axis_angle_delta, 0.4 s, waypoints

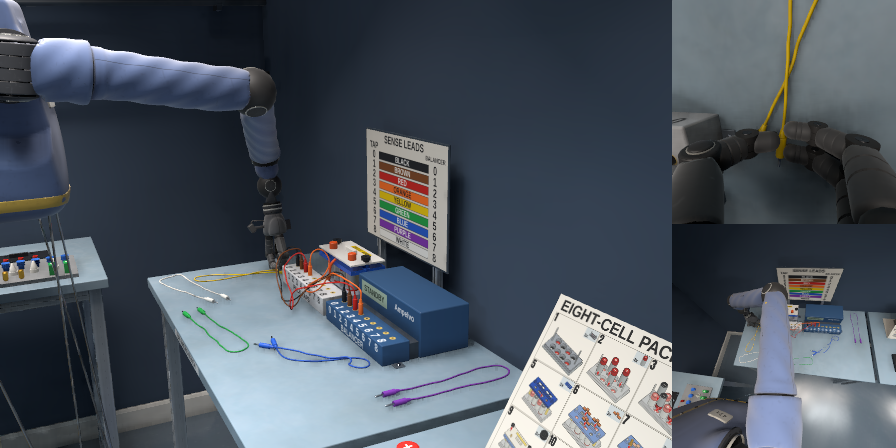R 770 122 6, 2 -21 -98, 9 97 -21, 4, tips 0 -16 158, 15 9 159, -15 10 161. Base. Camera 89 -1854 690, 39 89 -25, 91 -41 -2

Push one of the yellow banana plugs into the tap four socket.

position: -0.7 -0.1 3.0; gripper: 0.0; thumb: 0.0 0.8 -0.4; index: 0.0 -0.5 -0.2; middle: 0.0 -0.8 -0.4
base: 0.0 0.0 0.0
